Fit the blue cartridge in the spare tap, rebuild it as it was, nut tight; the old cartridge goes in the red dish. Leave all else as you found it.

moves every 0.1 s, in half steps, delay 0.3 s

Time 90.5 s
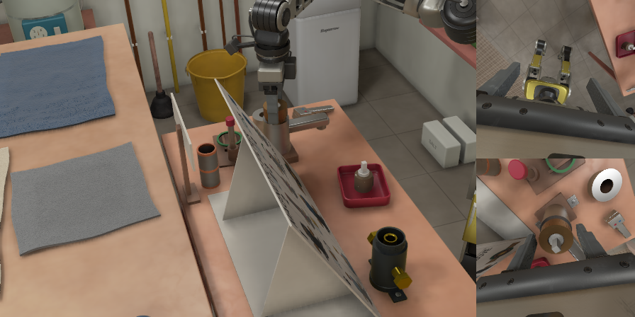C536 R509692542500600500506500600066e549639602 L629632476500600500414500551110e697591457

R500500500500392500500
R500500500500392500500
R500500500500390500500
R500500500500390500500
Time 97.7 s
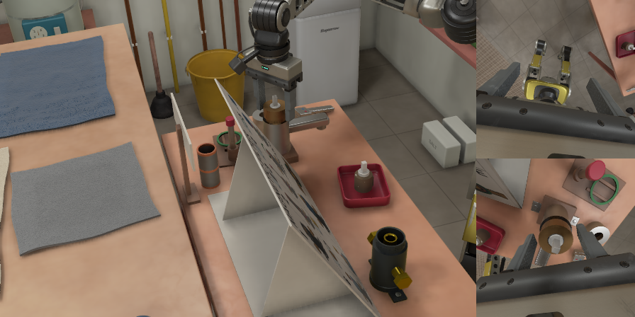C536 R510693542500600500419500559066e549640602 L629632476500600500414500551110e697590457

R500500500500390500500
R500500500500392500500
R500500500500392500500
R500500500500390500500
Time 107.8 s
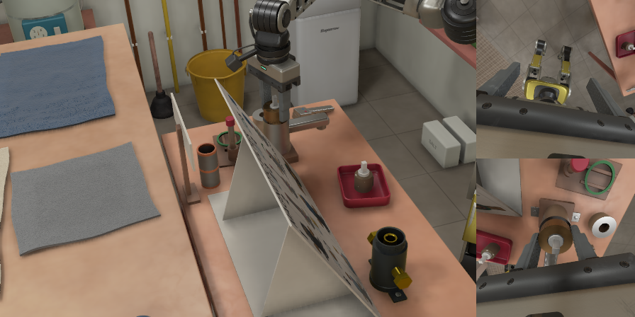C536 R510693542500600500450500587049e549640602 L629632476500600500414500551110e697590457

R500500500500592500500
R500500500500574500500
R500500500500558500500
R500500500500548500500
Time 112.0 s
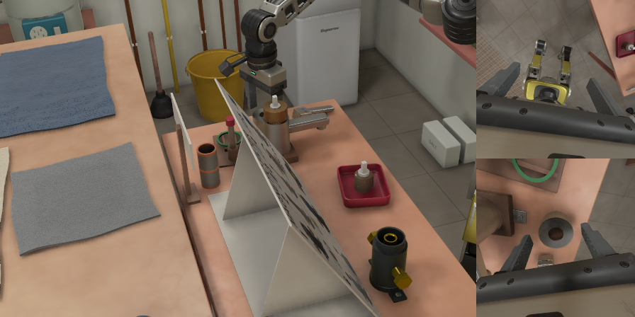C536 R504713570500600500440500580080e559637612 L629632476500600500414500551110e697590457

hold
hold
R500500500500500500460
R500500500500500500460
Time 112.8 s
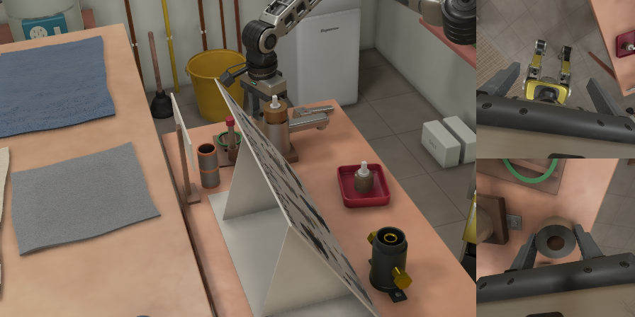C536 R504718571500600500440500580055e558639611 L629632476500600500414500551110e697590457

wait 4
R500472500
R500440500
R502412495
R504400488
R504394479
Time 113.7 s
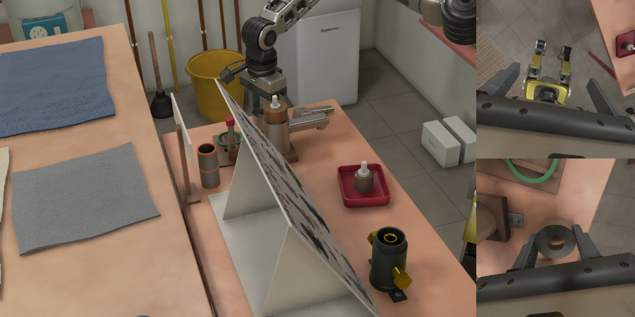C536 R504714571500600500440500580055e559638612 L628632476500600500414500551110e697590457

R505396470e491502493
R506402457
R509410442
R515430425
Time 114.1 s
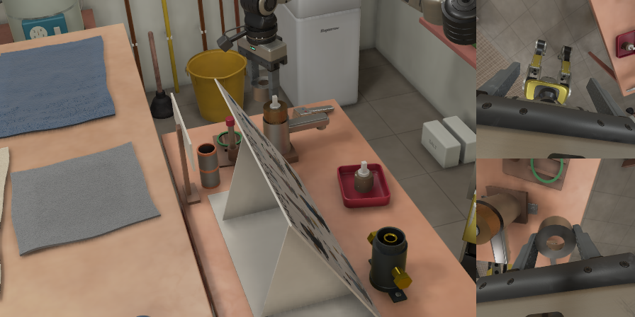C536 R505693567500600500440500580055e561636613 L629632476500600500414500551110e697590457

R516458412e452512455
R515502412e457514457
R512538428
R507552458
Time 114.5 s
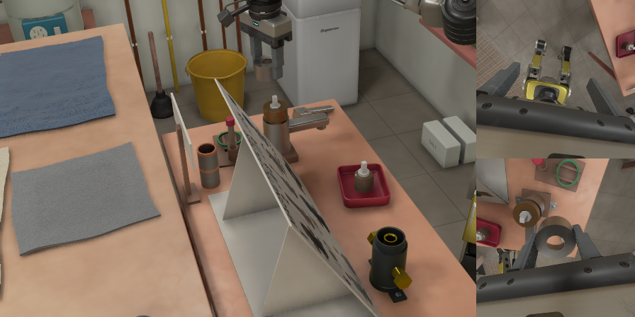C536 R507675554500600500440500580055e555638608 L629632477500600500414500551110e697590457

R503550486
R500530500
R500512500
hold
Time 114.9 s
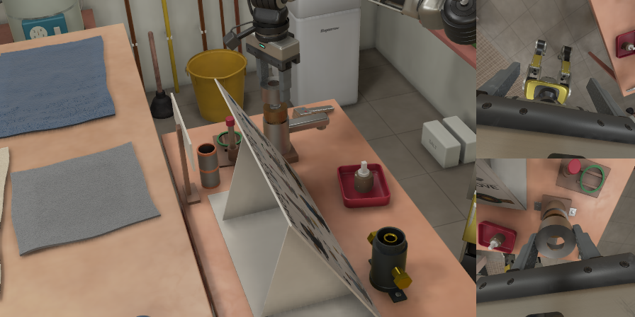C536 R510683542500600500440500580055e548641601 L629632476500600500414500551110e697591457

hold
R500504500
R500510500
R500514500
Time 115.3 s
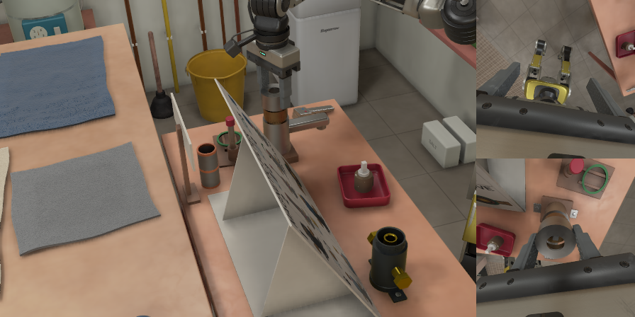C536 R510685542500600500440500580055e549640602 L629632476500600500414500551110e697591457

R500514500
R500508500
hold
hold
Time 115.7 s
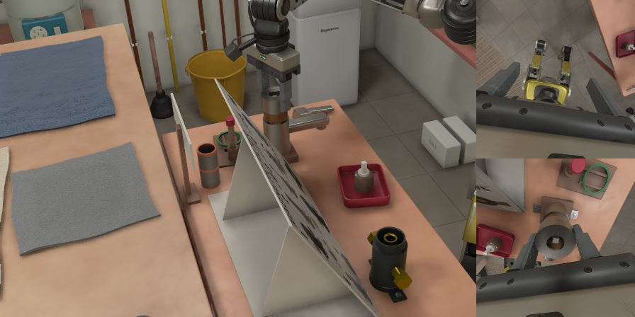C536 R510688542500600500440500580055e549640602 L629632476500600500414500551110e697591457

R500514500
R500530500
R500536500
R500532500
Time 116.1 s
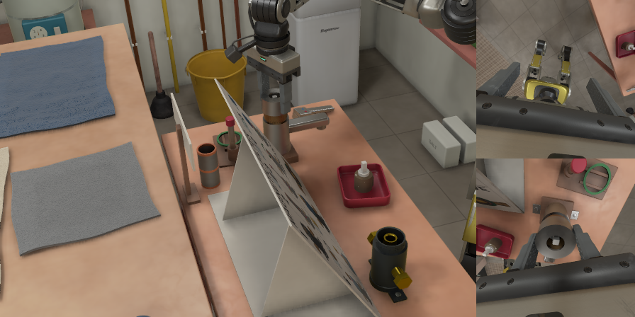C536 R510688542500600500440500580055e549640602 L629632476500600500414500551110e697591457

R500520500
hold
hold
R500508500
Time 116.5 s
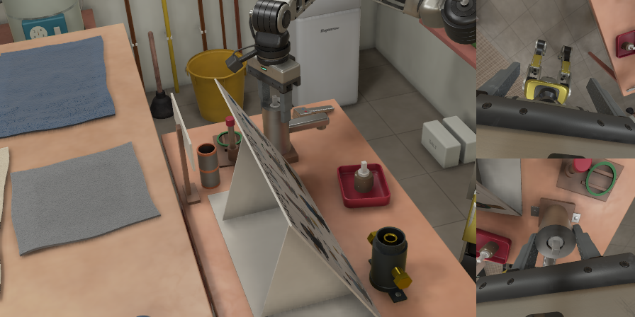C536 R510694542500600500440500580055e549639602 L629631477500600500414500551110e697590457

R500502500
R500498500
R500496500
hold
hold
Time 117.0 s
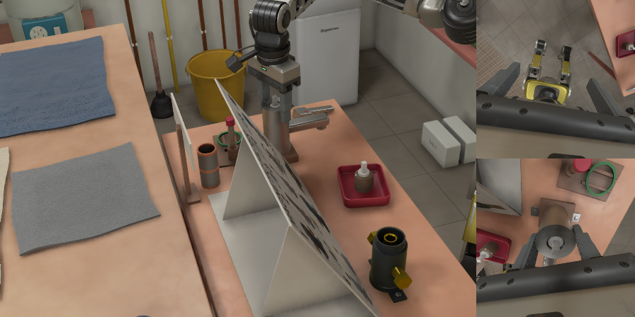C536 R510694542500600500440500580055e549639602 L629632476500600500414500551110e697591457

R500496500500500500525
hold
hold
hold
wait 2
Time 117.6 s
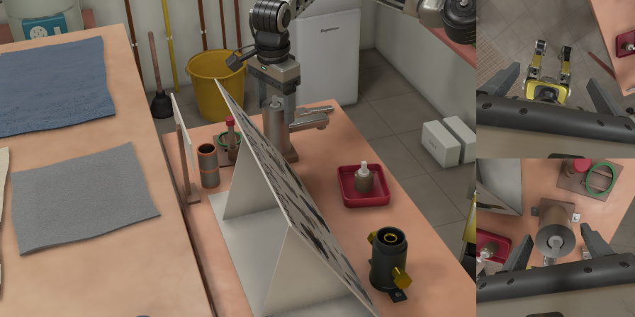C536 R510693542500600500440500580080e549639602 L629631476500600500414500551110e697591457

R500472500500500500494
R501444502
R508432514499502503500
R517438532498504505500
R530458559496506506500
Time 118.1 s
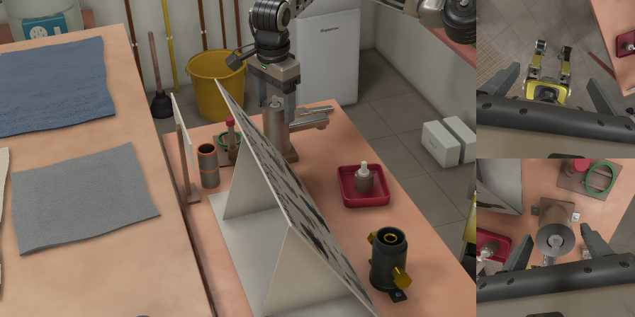C536 R509691542500600500440500580074e549639602 L629632476500600500414500551110e697591457

R541486581495508509500e590462570
R546518589493510509500
R545542585493510509500
R539564575495510509500
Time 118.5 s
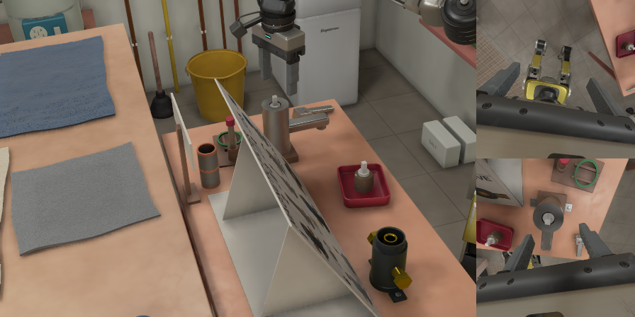C536 R513679548497600498442500582074e556634608 L629632476500600500414500551110e697591457

R530578564495508509500
R521590548495508509500
R515594533495508509500
R509582518497508508500e516516509
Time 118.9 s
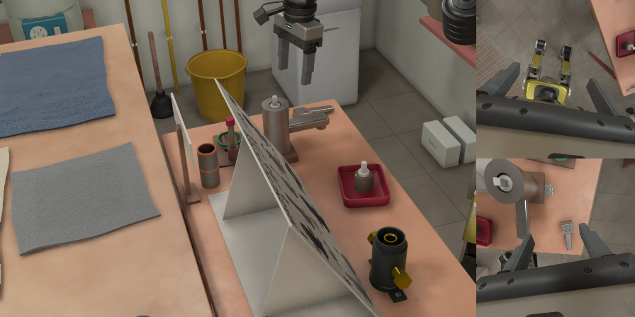C536 R522687566489599494448500586074e578631622 L629632477500600500414500551110e697591457

R503562507498506505500e502516506
R501534502
hold
hold
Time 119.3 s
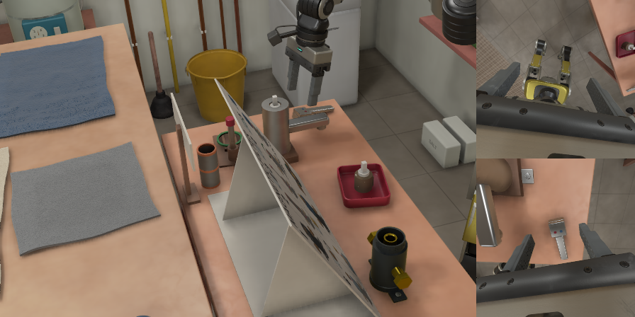C536 R525705574482598491453500589074e587634626 L629632476500600500414500551110e697590457

hold
R497516499500500500486
R497534499
R497542499
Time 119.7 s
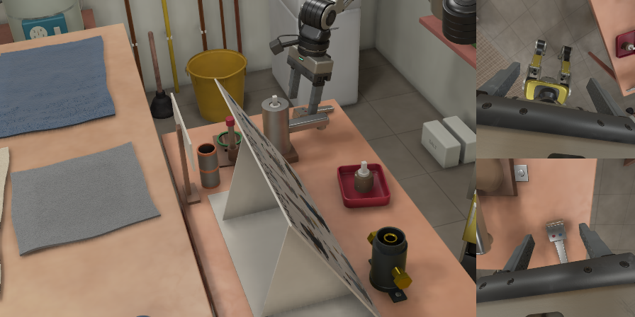C536 R526710574481598490455500589074e587635626 L629632476500600500414500551110e697590457

R500536500
R500522500
hold
hold
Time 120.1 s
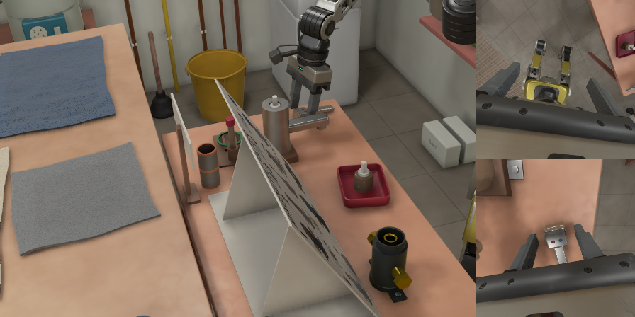C536 R525716574481598490455500589060e584636625 L629632476500600500414500551110e697590457

hold
R500500500500500500460
R500500500500500500460
R500500500500500500460
R500500500500500500490
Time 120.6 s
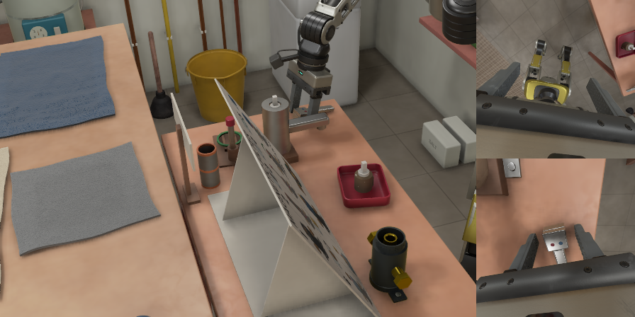C536 R525718574481598490455500589060e583636625 L629632476500600500414500551110e697590457

R500500500500500500490
R500500500500500500490
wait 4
R500472500500502500500
R500440500502502499500e519492503
R499414496502506495500e513486501
R496400489503510492500e498482494
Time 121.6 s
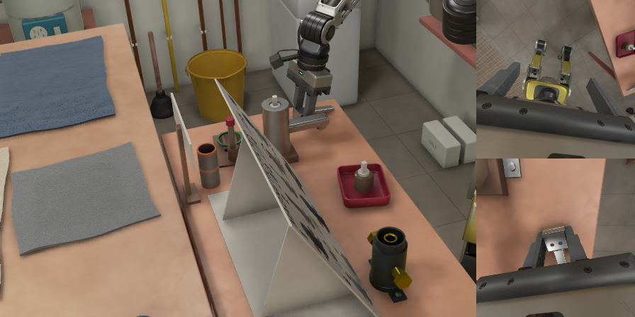C536 R525718574481598490455500589032e583636625 L629632476500600500414500551110e697590457

R489394478504512490500e478480489
R485396467504512490500
R480404454504512490500
R473414442503512490500
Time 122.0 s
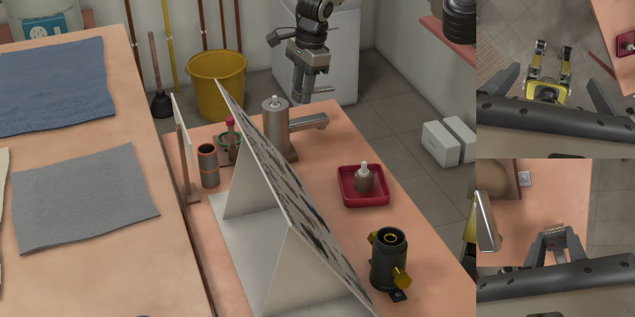C536 R525702573484598493459500591032e586633625 L629632477500600500414500551110e697590457

R463430429503512490500
R458450418503512490500
R456480412503512490500
R458508416503510490500
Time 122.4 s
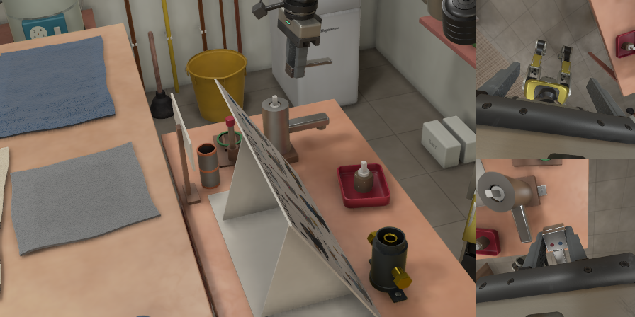C536 R521681564490599497467500594032e574629619 L629632477500600500414500551110e697590457

R469528439501508493500
R482536466500506496500
R492524486
hold
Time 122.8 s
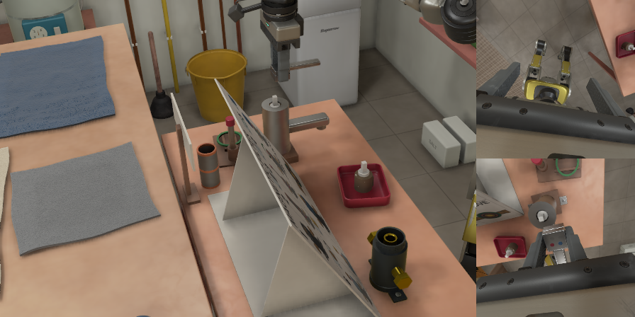C536 R512675546498600500475500597032e553634605 L629632476500600500414500551110e697590457

hold
hold
R501508502
R501518502
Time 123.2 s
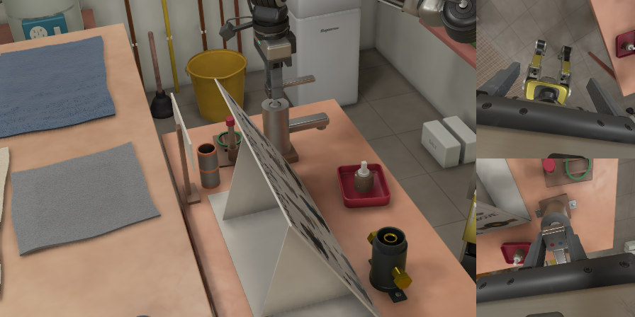C536 R509680542500600500477500597032e549637601 L629632476500600500414500551110e697590457

R502514499
hold
R500500500
hold
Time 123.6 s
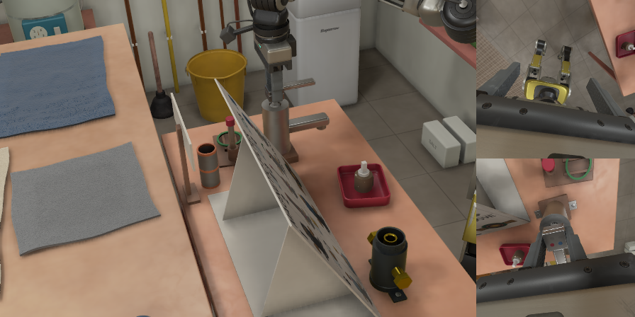C536 R509683542500600500477500597032e549637601 L629632476500600500414500551110e697590457

hold
R500508500
R500516500
R500520500
R500518500
R502518499
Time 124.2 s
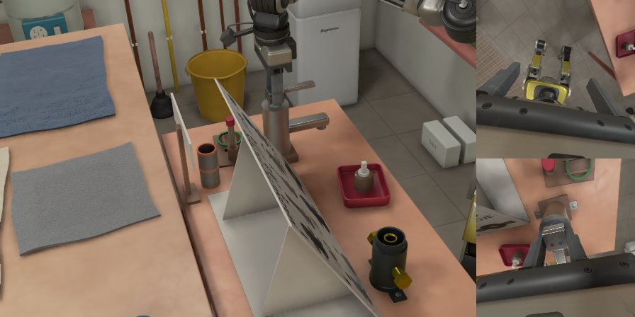C536 R510684542500600500477500597032e549637601 L629632476500600500414500551110e697590457

hold
hold
R500526500
R500532500
hold
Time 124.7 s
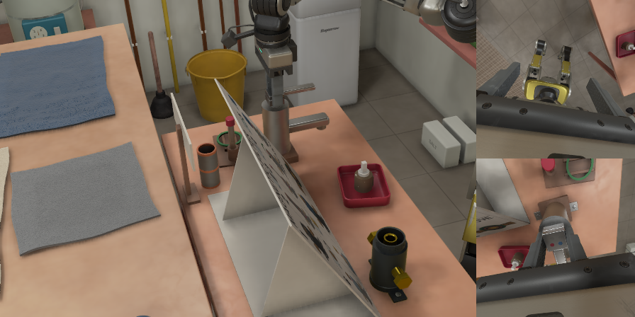C536 R510685542499600500478500597032e550636602 L629632476500600500414500551110e697590457

hold
hold
R500540500
R500546500
R500546500
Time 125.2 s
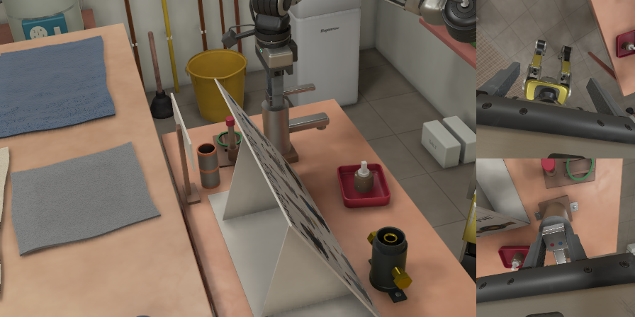C536 R510685542498600499478501597032e550636602 L629632476500600500414500551110e697590457

hold
hold
R500534500
R500524500
R502512499
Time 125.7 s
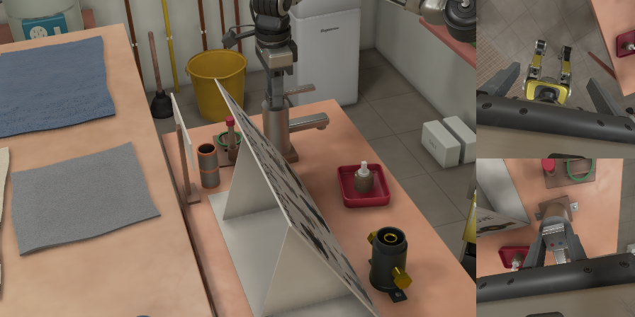C536 R509685542498600499478501597032e550636602 L630632476500600500414500551110e697590457

R503502501
R502498499
R500496500
hold
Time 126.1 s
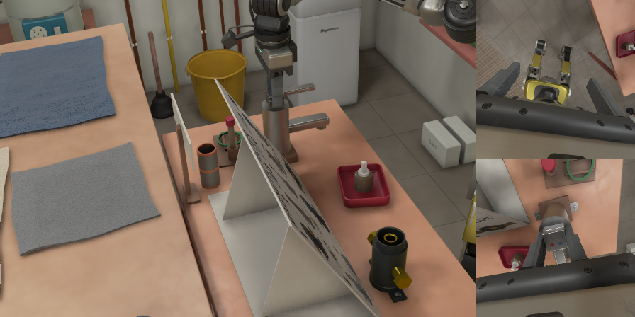C536 R509685542499600499478500597032e550637602 L629632476500600500414500551110e697591457

hold
R500500500500500500500
hold
hold
hold
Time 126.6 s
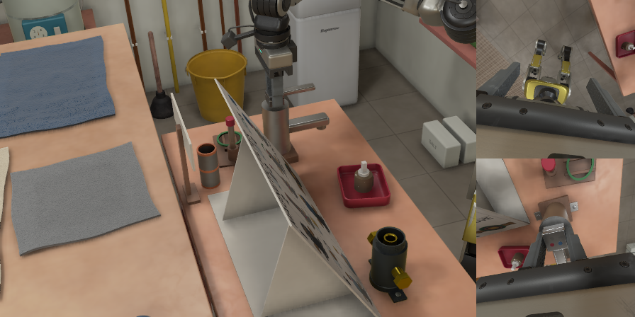C536 R509685542499600499478500597032e550636602 L629631477500600500414500551110e697590457

R500500500500500500528
hold
hold
hold
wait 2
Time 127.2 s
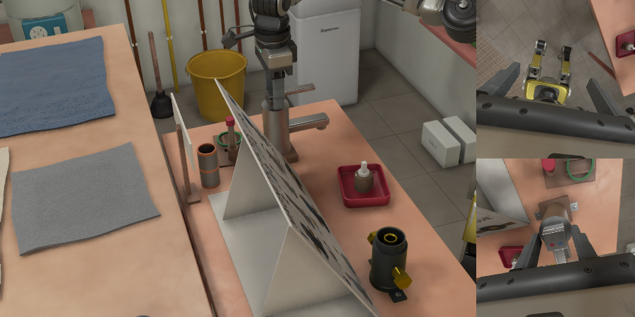C536 R509685542499600499478500597060e550636602 L629631476500600500414500551110e697590457

R502474499501500497500
R506444500
R513420501e494496491
R524410501e507468497
R541412501e524436501
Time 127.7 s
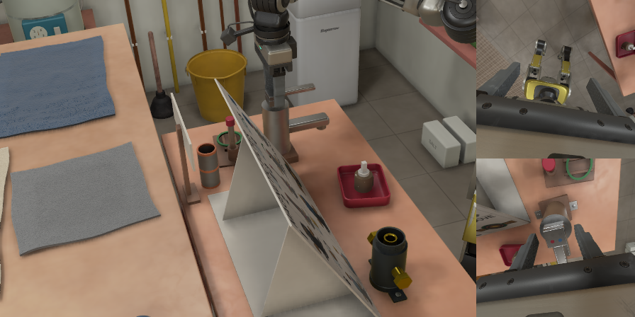C536 R510681542500600500478500597060e549637602 L629632476500600500414500551110e697590457

R555424497e540420508
R557446497e545428510
R549468498e540446510
R528488500e524472506
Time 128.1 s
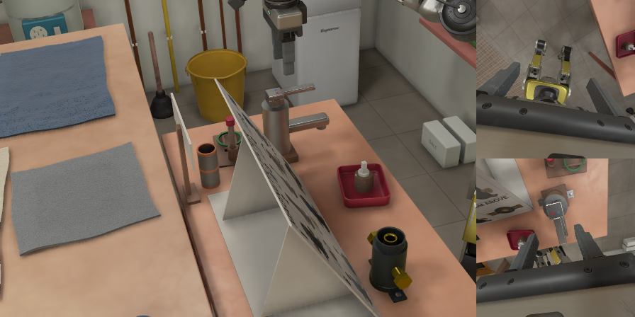C536 R516663542500600500478500597060e551630601 L629632476500600500414500551110e697590457

hold
R500502500
hold
hold
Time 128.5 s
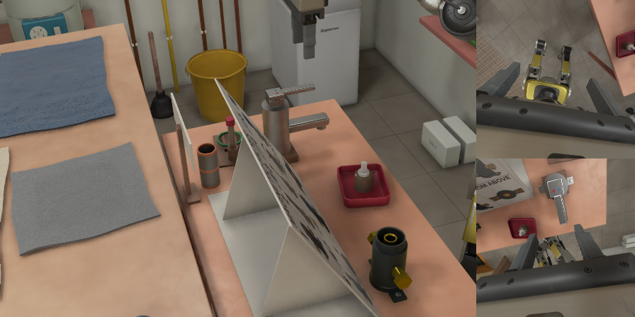C536 R525657541500600500478500597060e559618603 L629632476500600500414500551110e697590457

R500500500
hold
hold
hold
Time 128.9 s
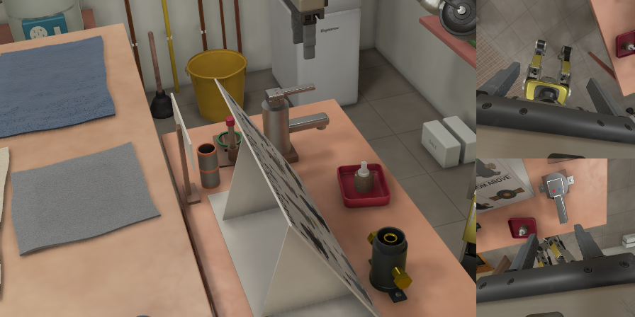C536 R525657541500600500478500597060e559618603 L629632476500600500414500551110e697590457

hold
hold
hold
hold
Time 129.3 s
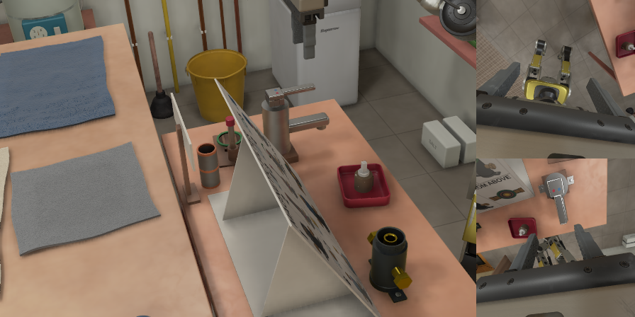C536 R525657541500600500478500597060e559619603 L629632476500600500414500551110e697590457

done
